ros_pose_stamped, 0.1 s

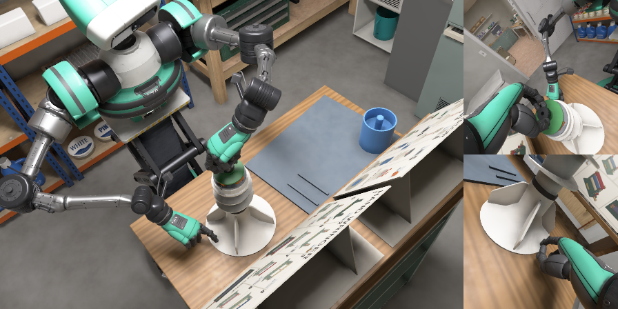R 476 -156 880, 3 2 -100, 87 48 3, 0, tips 33 78 94, 29 110 121, 5 41 64, -10 38 59, -22 38 55. L 521 -20 1175, 0 1 -100, 28 96 1, 22, tips 16 -27 124, 24 -63 125, 6 -66 125, -10 -42 56, -22 -42 51. Base. Camera 1040 -304 1964, -53 31 -79, 63 77 -12
right_pose: {position: {x: 0.4759, y: -0.1563, z: 0.8805}, orientation: {x: 0.508, y: 0.861, z: 0.014, w: 0.009}}
right_gripper: {position: 0.0000}
right_thumb: {thumb_x: 0.0329, thumb_y: 0.0779, thumb_z: 0.0940}
right_index: {index_x: 0.0286, index_y: 0.1096, index_z: 0.1215}
right_middle: {middle_x: 0.0053, middle_y: 0.0405, middle_z: 0.0642}
right_ring: {ring_x: -0.0098, ring_y: 0.0376, ring_z: 0.0586}
right_little: {little_x: -0.0217, little_y: 0.0376, little_z: 0.0546}
left_pose: {position: {x: 0.5208, y: -0.0198, z: 1.1754}, orientation: {x: 0.140, y: 0.990, z: 0.004, w: 0.002}}
left_gripper: {position: 0.0220}
left_thumb: {thumb_x: 0.0158, thumb_y: -0.0274, thumb_z: 0.1241}
left_index: {index_x: 0.0240, index_y: -0.0632, index_z: 0.1250}
left_middle: {middle_x: 0.0062, middle_y: -0.0656, middle_z: 0.1246}
left_ring: {ring_x: -0.0104, ring_y: -0.0423, ring_z: 0.0561}
left_little: {little_x: -0.0218, little_y: -0.0416, little_z: 0.0510}
base: {forward: 0.0000, left: 0.0000, turn_left: 0.000}

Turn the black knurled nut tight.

right_pose: {position: {x: 0.4735, y: -0.1566, z: 0.8734}, orientation: {x: 0.505, y: 0.863, z: -0.001, w: 0.002}}
right_thumb: {thumb_x: 0.0333, thumb_y: 0.0783, thumb_z: 0.0942}
right_index: {index_x: 0.0298, index_y: 0.1028, index_z: 0.1236}
right_middle: {middle_x: 0.0053, middle_y: 0.0406, middle_z: 0.0641}
right_ring: {ring_x: -0.0098, ring_y: 0.0375, ring_z: 0.0585}
right_little: {little_x: -0.0214, little_y: 0.0374, little_z: 0.0550}
left_pose: {position: {x: 0.5213, y: -0.0217, z: 1.1741}, orientation: {x: 0.208, y: 0.978, z: 0.004, w: -0.001}}
left_gripper: {position: 0.0073}
left_thumb: {thumb_x: 0.0160, thumb_y: -0.0400, thumb_z: 0.1208}
left_index: {index_x: 0.0224, index_y: -0.0570, index_z: 0.1229}
left_middle: {middle_x: 0.0064, middle_y: -0.0619, middle_z: 0.1230}
left_ring: {ring_x: -0.0107, ring_y: -0.0425, ring_z: 0.0558}
left_little: {little_x: -0.0212, little_y: -0.0411, little_z: 0.0513}
base: {forward: 0.0000, left: 0.0001, turn_left: 0.000}
